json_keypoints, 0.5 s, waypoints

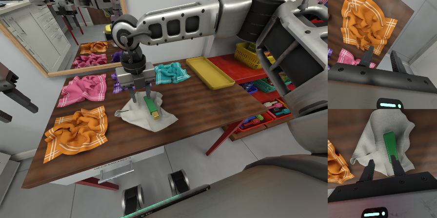R 427 -30 808, 1 1 -100, 7 -100 -1, 43. L 395 289 873, 0 0 -100, -28 96 0, 46. Base. Head -17 50. Camera 113 -23 1099, 61 -19 -77, -30 -96 0
{"right": {"points": [425.9, -30.5, 928.0, 424.4, 1.8, 808.2, 428.9, -61.4, 807.9]}, "left": {"points": [395.2, 289.4, 992.6, 385.9, 320.5, 872.5, 404.4, 257.6, 872.7]}, "base": [0.0, 0.0, 0.000], "head": [-0.300, 0.876]}

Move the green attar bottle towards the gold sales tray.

{"right": {"points": [428.5, -61.5, 906.6, 426.2, -30.2, 786.5, 431.7, -93.4, 786.7]}, "left": {"points": [395.3, 289.4, 992.5, 385.9, 320.6, 872.5, 404.4, 257.7, 872.6]}}
